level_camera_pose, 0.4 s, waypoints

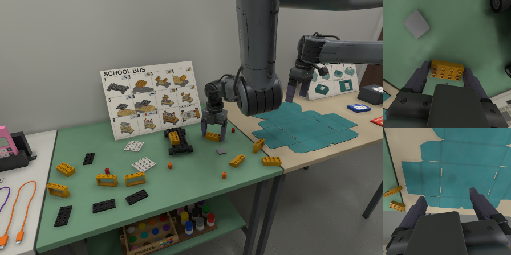R 445 383 894, 0 100 0, 80 0 60, 94. L 93 533 823, 0 100 0, -90 0 44, 74. Base. Camera 1332, 0 51 86, 100 0 0
R611596474500600500580500560094 L523633456500600500410500544074 B500500500

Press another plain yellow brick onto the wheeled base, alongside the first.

L523633456500600500410500544052
